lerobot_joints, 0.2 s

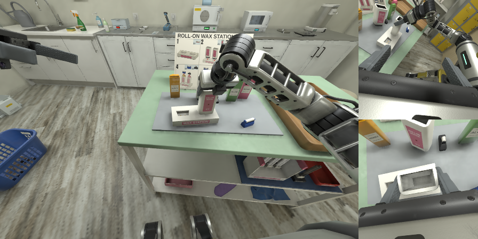R joints 64 40 -52 115 -133 100 57, 510 -174 141, 56 -1 -83, -2 -100 0, 68. L joints 52 54 -13 100 -48 90 -19, 396 204 322, -2 -94 -33, -93 -10 34, 110. Torso joints 380. Camera 120 -10 404, 69 -8 -72, -12 -99 0
{"right_j1.pos": 63.8, "right_j2.pos": 39.7, "right_j3.pos": -51.9, "right_j4.pos": 114.9, "right_j5.pos": -132.6, "right_j6.pos": 99.9, "right_j7.pos": 56.7, "right_grip.pos": 61, "left_j1.pos": 52.3, "left_j2.pos": 54.3, "left_j3.pos": -12.8, "left_j4.pos": 99.9, "left_j5.pos": -48.1, "left_j6.pos": 89.7, "left_j7.pos": -19.5, "left_grip.pos": 100, "t1.pos": 379.8}

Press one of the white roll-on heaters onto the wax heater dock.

{"right_j1.pos": 64.2, "right_j2.pos": 39.6, "right_j3.pos": -51.7, "right_j4.pos": 115.0, "right_j5.pos": -132.3, "right_j6.pos": 100.4, "right_j7.pos": 56.8, "right_grip.pos": 52, "left_j1.pos": 52.4, "left_j2.pos": 54.3, "left_j3.pos": -12.8, "left_j4.pos": 99.9, "left_j5.pos": -48.0, "left_j6.pos": 89.7, "left_j7.pos": -19.4, "left_grip.pos": 100, "t1.pos": 379.9}
